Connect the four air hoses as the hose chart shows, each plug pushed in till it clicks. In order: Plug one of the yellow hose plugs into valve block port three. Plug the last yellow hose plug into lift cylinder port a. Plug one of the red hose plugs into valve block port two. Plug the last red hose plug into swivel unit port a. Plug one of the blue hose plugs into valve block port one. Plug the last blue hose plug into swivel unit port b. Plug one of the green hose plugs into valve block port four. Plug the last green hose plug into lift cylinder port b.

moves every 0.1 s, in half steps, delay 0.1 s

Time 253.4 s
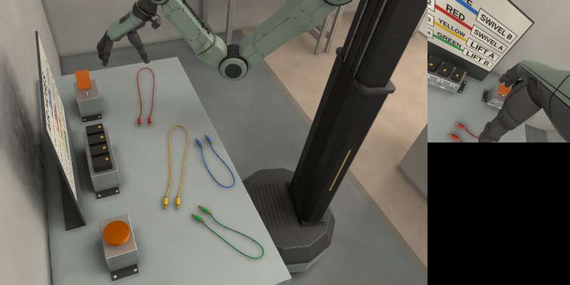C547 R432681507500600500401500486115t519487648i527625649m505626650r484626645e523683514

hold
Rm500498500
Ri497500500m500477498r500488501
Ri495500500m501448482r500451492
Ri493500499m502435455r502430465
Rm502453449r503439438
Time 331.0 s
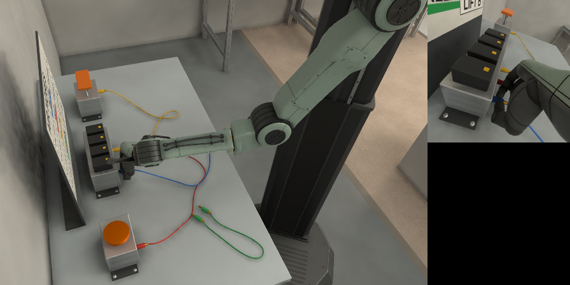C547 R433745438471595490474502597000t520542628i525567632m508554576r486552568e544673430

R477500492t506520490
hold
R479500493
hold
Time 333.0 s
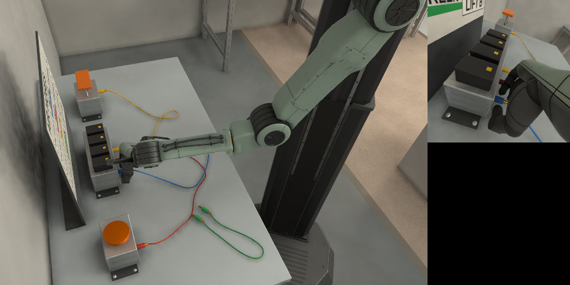C547 R433745438470595491474502597013t521532629i523578629m508552587r486548577e545674429

R496500503
Ri499505502
R495500504i499505502
hold
hold
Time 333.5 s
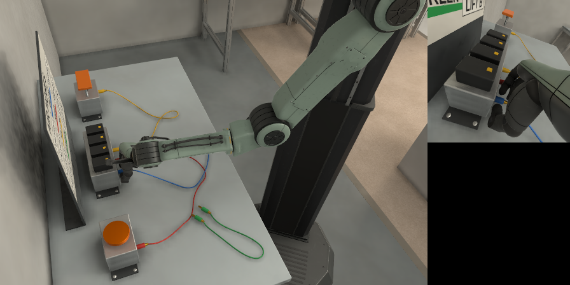C547 R433745438470595491474501597013t522534629i523578630m508553589r486548580e545673429

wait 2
R500494504i499505502
R505484507
R519470510498496499500
R534458513500492500500i500498500
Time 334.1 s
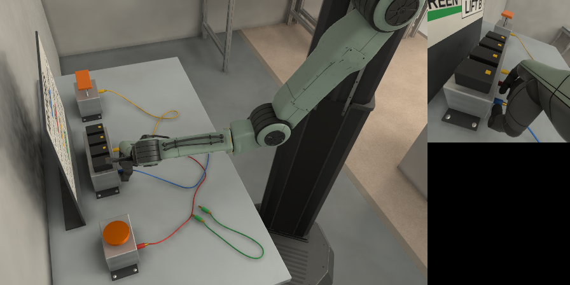C547 R433743439470595491474501597015t522534629i522583632m508553589r486548580e546674430

R556460523i501496499
R572468531500502500500
R579486539500520500500
R580502542500540500500i500499499
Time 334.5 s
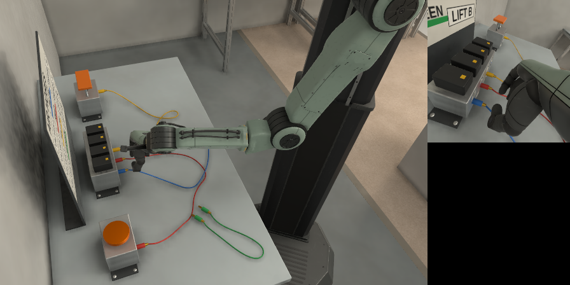C547 R445735444471595490472501596014t522533629i523580631m508553589r486548580e559680433

R579508544500550500500
R580510542502552501500
R581510543502552501500
R582510546502552501500
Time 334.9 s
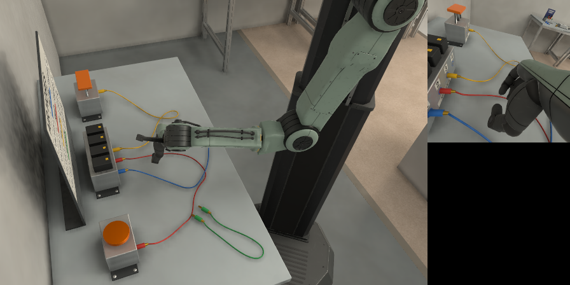C547 R462736454468595500505502600013t522534629i523579630m508553589r486548580e568683434

R580508545503554499500
R579510544503554499500
R576510545503552499500
R579510544501552498500
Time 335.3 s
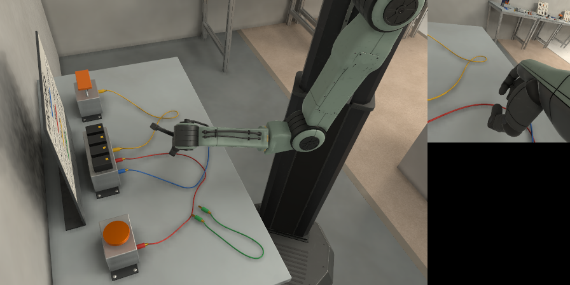C547 R480738464469594514544501590013t522534629i523579630m508553589r486548580e573684436

R580510545501552498500
R578512545503550499500
R572518543503544499500
R566522537501536498500
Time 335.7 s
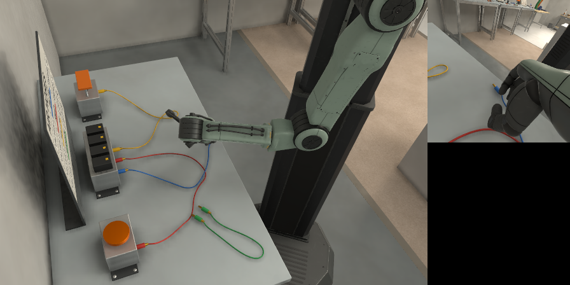C547 R497740475476594525574501567013t522534629i523579630m508553589r486548580e577684438

R549520528501524498500
R531514519501514498500
R516508508501508498500
R505502503
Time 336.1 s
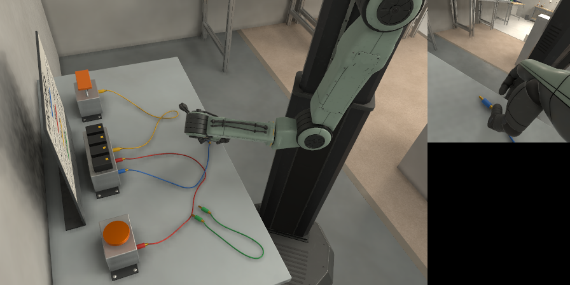C547 R508744481482594529586501552013t522534629i523579630m508553589r486548580e580685439

hold
hold
R495510504
R493522510
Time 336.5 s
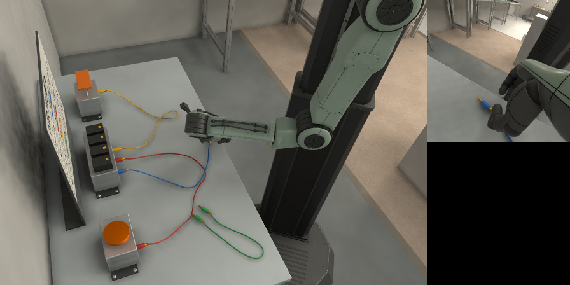C547 R509745482483594530586500550013t522534629i523579630m508553589r486548580e580685439

R490532515
R487538516
R489534512
R496526507t500501500i500498500
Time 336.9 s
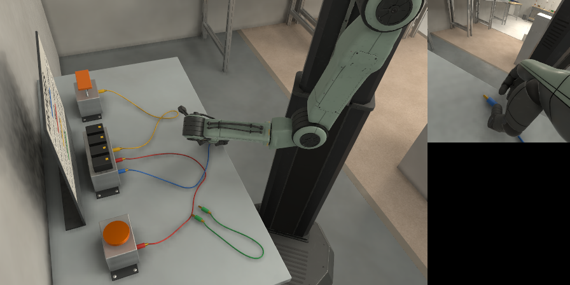C547 R507751485483594530587500550013t522534629i523579630m508553589r486548580e576684440

R498516504t500504500i501495500
R499512502
Rt500504500i501495500
Ri500495500
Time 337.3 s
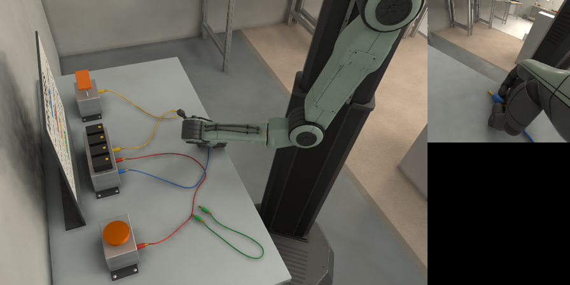C547 R506755486483594530587500550008t523536629i524575630m508553589r486548580e574684440

Ri500495500
Rt499502500i500495500
Rt499498500i500499500
Rt500502499i501497498m500500499r500500499
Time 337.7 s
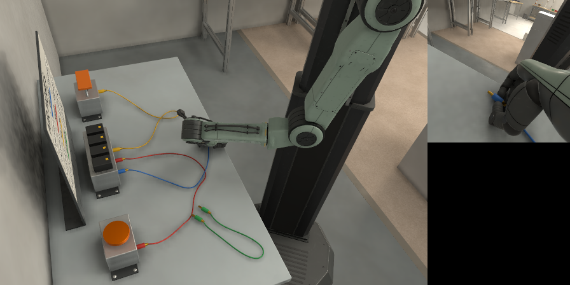C547 R506756486482594530586500550004t523539628i524570631m508553589r486548580e574684440

Rt500506497i501494496m500500496r500500496
Rt501510496i502491495
Rm500500496r500500496
Rt501506499i501495499m500500496r500500497
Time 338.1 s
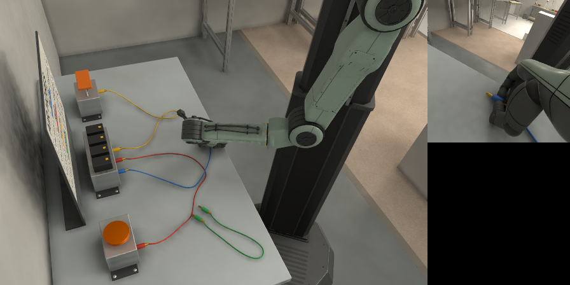C547 R506756486483594530587500550001t523540627i525567629m508553586r486548576e574684440

R501498498t500503500i500497500m500500496r500500497
R501494498m500500496r500501497
R501488498m500500496r500501497
R501478498t501505499i501495498r500501497
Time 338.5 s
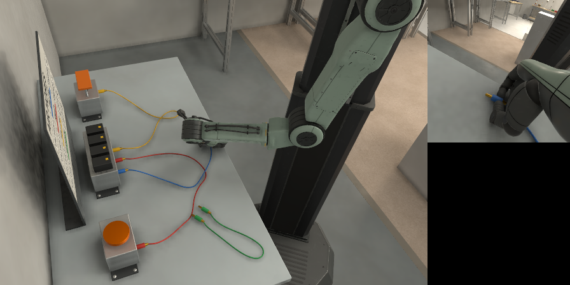C547 R506755486483594529586500550001t522541628i525568631m508553581r486549573e574684440

R502464496m500500497r500501497
R503454495m500501497r500501497
R503460495t501505498i501494497r500501498
R504472497t501506497i501493496r500502498
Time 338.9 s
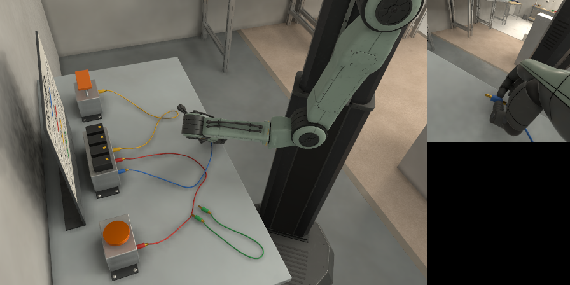C547 R506748485483594529586500550000t522541628i525568631m508553577r486550569e576684439

R501486498t501505498i501494497
R500496500
Ri501495498
hold
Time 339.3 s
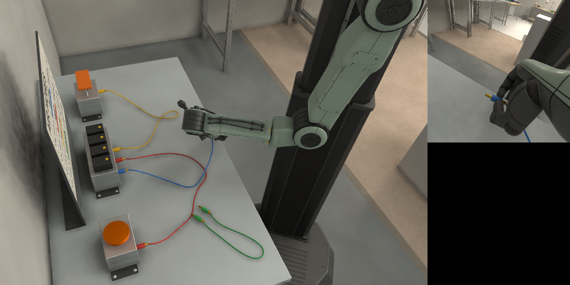C547 R507744484483594529586500550000t522541628i525567631m508554576r486552567e577685439

R499500497500498500500
R494496481500492500500
R486492459500482500500
R476488429500468500500
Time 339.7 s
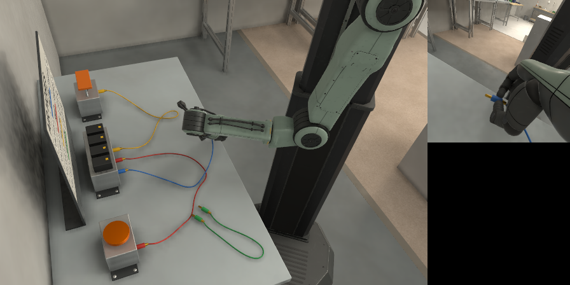C547 R506744483482594529585500553000t522541628i525568631m508554576r486552567e578685439

R469484405500456500500i501494497
R464486393500450500500t502505498
R460490391497450501500t502506498i501493496
R458496392497450501500t502507497i501492495
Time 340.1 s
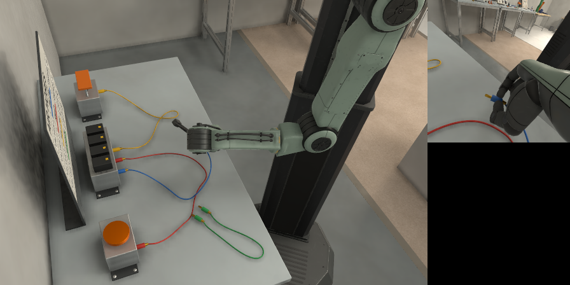C547 R500741463474594523565499576000t522541628i525567631m508554576r486552567e582685436

R455502393497448501500t501508497i501491495
R453506392497448501500t502510496i502490495
R453506392497450501500t502511495i502490494
R453506392496450500500
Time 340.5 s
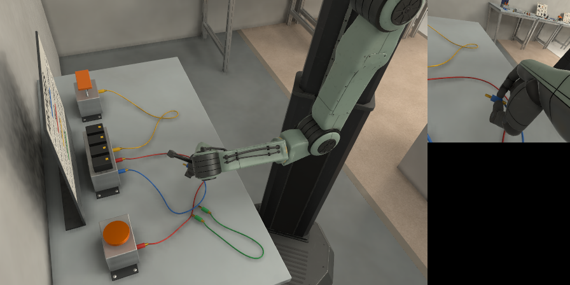C547 R490741438468594511532500595000t523541628i525567631m508554576r486552567e582685434

R453506392496448498500i502489494
R452506393498448499500
R451508395497450501500
R450512401496458500500
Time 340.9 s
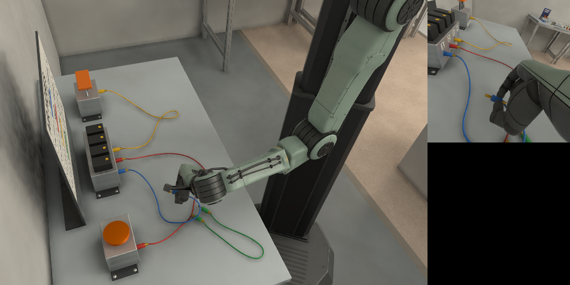C547 R480742414467594498494500600000t523542628i525567631m508554576r486552567e578684429

R449514412496468500500
R448514432497478501500
R449510451497486501500
R461506471
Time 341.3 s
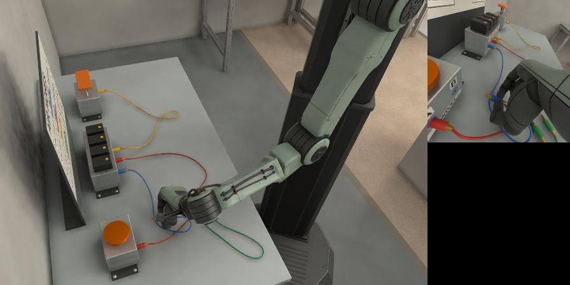C547 R470745394469594489470501595000t523542628i525567631m508554576r486552567e570682422

R477502488
R490500497
Rt502508497i501492496
Rt502505499i501495498m500500499
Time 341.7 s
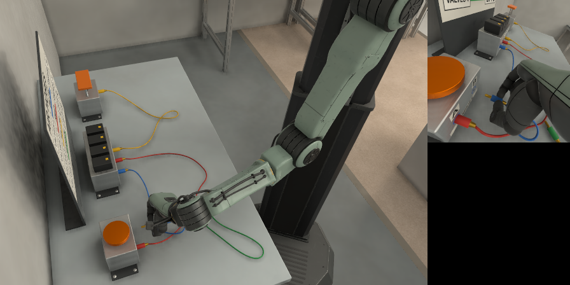C547 R464746390469594487467502594000t523542628i525567631m508554576r486552567e565680418

hold
R498500499i501494497
R490498497
R483498493
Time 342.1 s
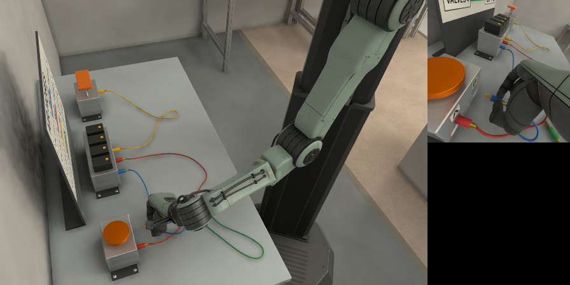C547 R464746390469594487467502594000t523541629i525567631m508554575r486552567e565680418

R478500491
R475498491
R479498493
R485498494
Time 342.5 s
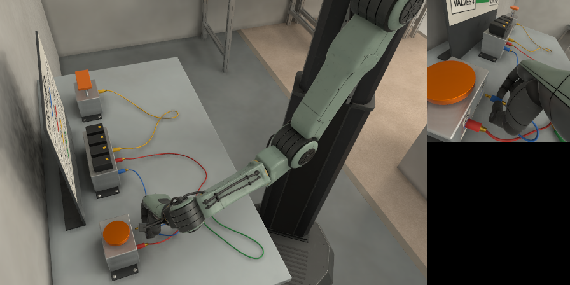C547 R459746388469594487467502594000t523541629i524567631m508554575r486552567e560678416

R491498495
R493500496
hold
Rt501507497i501493496m500500501
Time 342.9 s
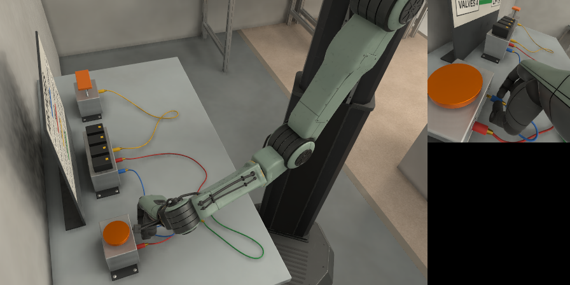C547 R457746387469594487467502594000t523541629i525567631m508554575r486552567e558677414

Rt502508497
Rt502509496i502491495
Rt502512494i502489493r500499501
R494500499501506498500t503518491i504483489m500500501
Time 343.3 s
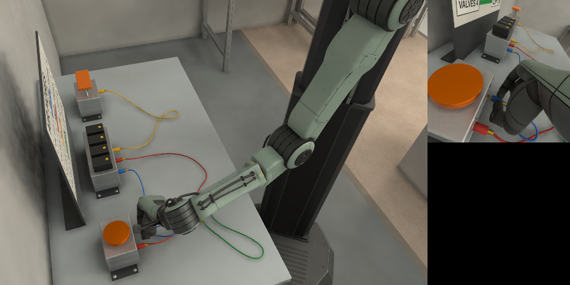C547 R457746387469594487467502594000t523541629i525567631m508554576r486552567e558677414

R489498499501514498500t503520489i504481487
R484498496500512500500t504521489i505480487
R481500497m500500499
R478498495
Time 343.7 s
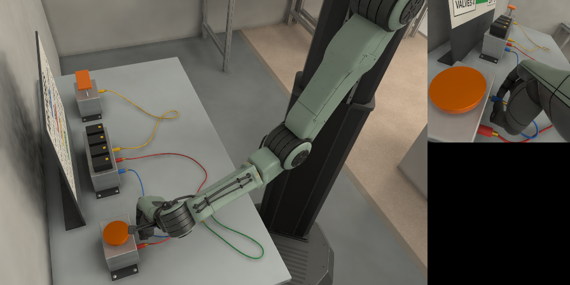C547 R455746386469595490473502596000t522542628i525567631m508554577r486551568e554675412

R474500493
R472500492
R477500492
Rt505520489r500501499
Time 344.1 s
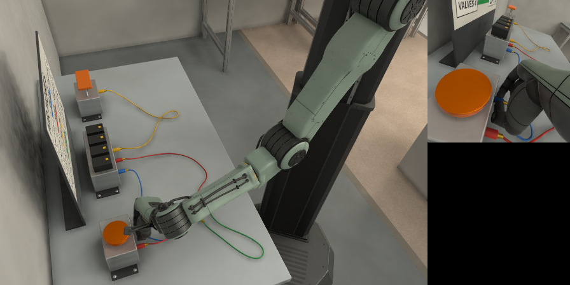C547 R454746386469595490474502596000t520542628i524567631m508554576r486551568e552673410

R479500493
hold
hold
R492500498
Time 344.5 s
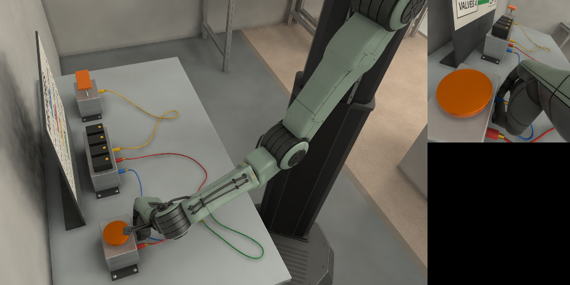C547 R453746386469594490474502597000t519542628i524567631m508554576r486552567e552673410

R503500504t504515493i503484491
R504502505t501505497i501494497
Rt499500499i500501500
Rt499499499
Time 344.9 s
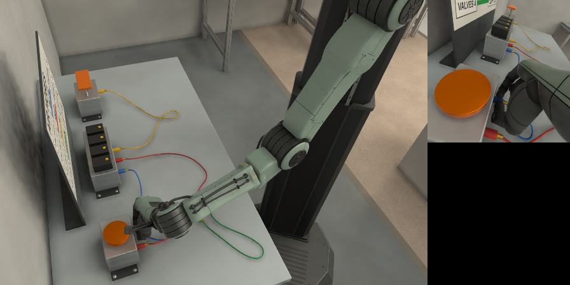C547 R454745386468594489474502596000t520542629i526567632m508554576r486552567e553674411

R502502501i499502500
Rt499499500
Rt499497500i499503500
Rt500493501i499509499m500499504r500498504
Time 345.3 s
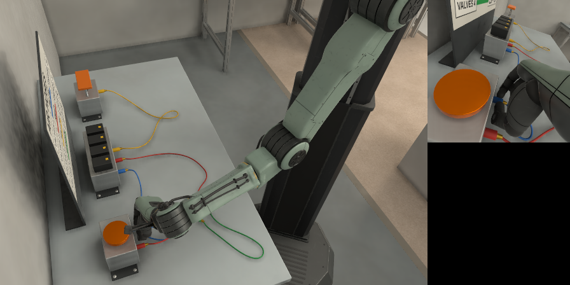C547 R454746386469594490474502597002t520540628i524569631m508554576r486552567e553674411

Rt502489502i499512499m500499507r500498506
Rt502494500i499508499m500501508r500499506
Rt503498500i500503500m500500507r500499507
Ri500499500m500500506r500499506
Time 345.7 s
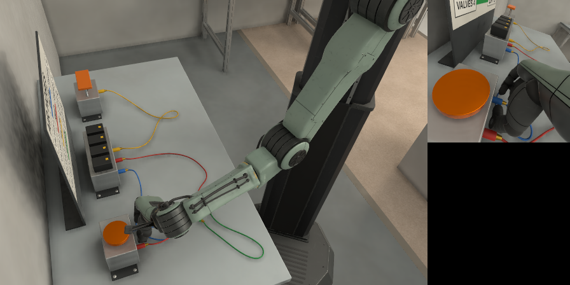C547 R454746387469594490474502597015t521532629i523580630m508553582r486550572e553674411

Rm500499505r500498505
Rr500499503
Rm500500502
R498500499
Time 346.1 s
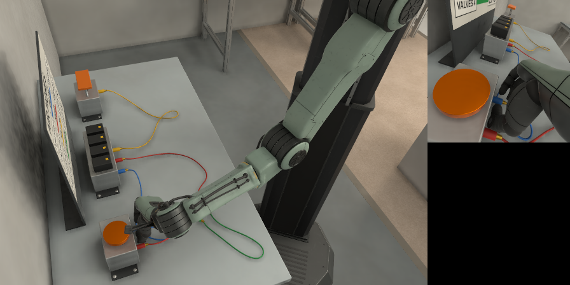C547 R454746386469594489474502596013t523533628i523579630m508552589r487548579e553674411

R496500498
hold
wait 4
R500498500
R502492501t500499501
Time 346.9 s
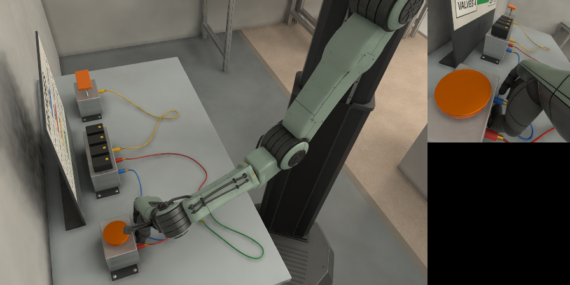C547 R453746386469594489474502597014t523533629i523579630m508553589r487548579e553674411

R508484502
R517472507502498501500t500501500
R532462512502494501500
R553462519500494500500t500502499
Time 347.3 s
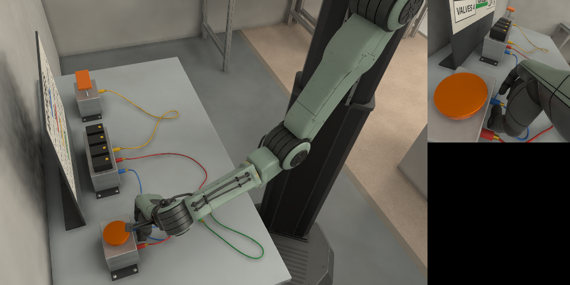C547 R455742387469594490473502596014t523532629i523579630m508553589r487548579e555675412

R574468528498498499500
R590486531494516499500
R599504532491534500500
R603512532493544501500
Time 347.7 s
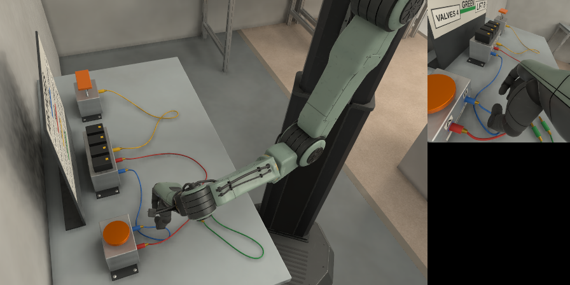C547 R470735393469594488475504597013t523534628i523579630m508553589r487548579e569682421

R605516533493546501500
R602518533491546500500
R600520533491544500500
R589522529496534500500
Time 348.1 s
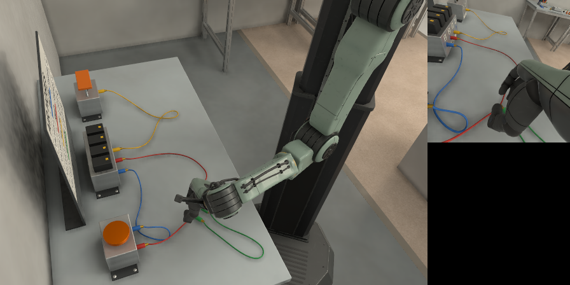C547 R493738400464593493509511599013t523534628i523579630m508553589r487548579e581685428

R576524524498522499500
R554522517498514499500
R535516511
R517508507499502497500
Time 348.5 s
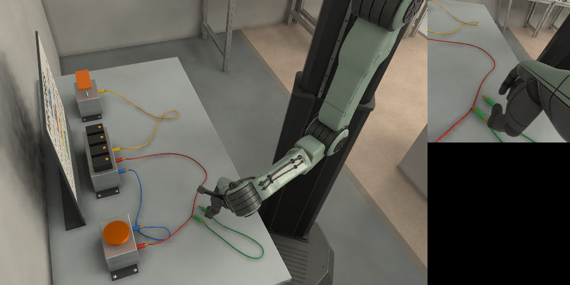C547 R509743406462592497527514595012t523534628i523579630m508553589r487548579e589686435

hold
hold
hold
R492510503
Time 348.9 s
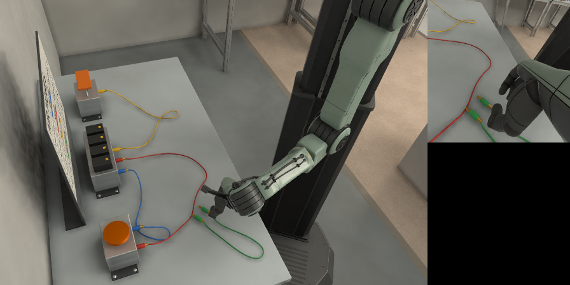C547 R511744407463593497528514595012t523534628i523579630m508553589r487548579e591686436

R486522506503498499500
R480534508505498498500
R476540508505496498500
R481536506
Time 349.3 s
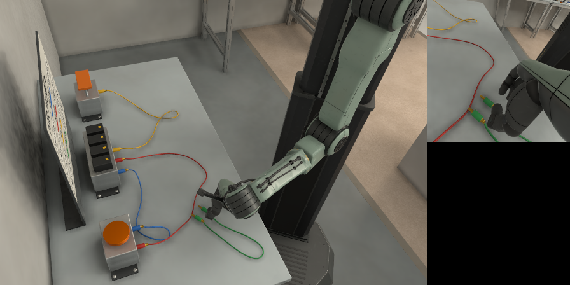C547 R508748408464593499527512596012t523534628i523579630m508553589r487548579e589686434

R492528503i500498500
R497518501t500504500i501495500
R497512501
R498506499i501495500
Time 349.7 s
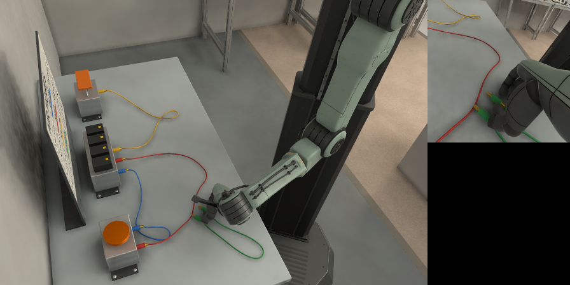C547 R505755409464593500526510596011t523535628i523577631m508553589r487548579e587685433

Rt499502500i500496500
Ri500496500
Rt500502500i500496501
Rt500503500i500496501
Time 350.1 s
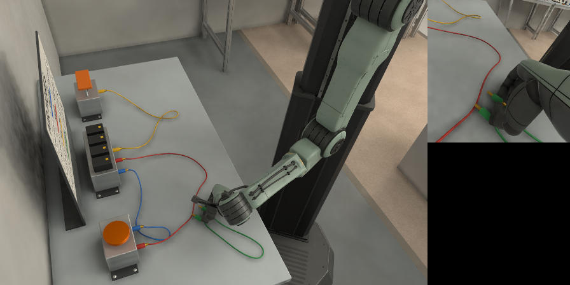C547 R505755409464593500526510596004t522538628i524571630m508553589r487548579e586685433

Rt500500499i500499500
Rt501504498i501497498m500500498r500500498
Rt501508496i501493496m500499496r500500496
Rt501510496i501492496
